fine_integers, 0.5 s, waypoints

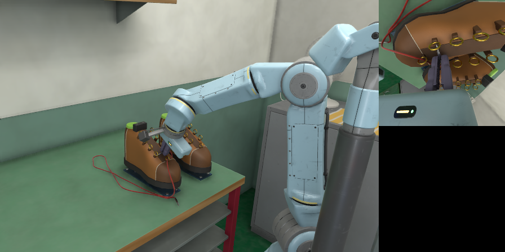R 489 96 132, 48 -9 -87, 88 1 48, 5. Base. Camera -193 708 563, 64 -68 -36, -71 -70 5
48940,9608,13218,19210,18912,4042,453,0,0,0

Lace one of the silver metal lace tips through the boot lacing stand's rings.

48476,9084,13737,19409,20732,7149,0,0,-15,0
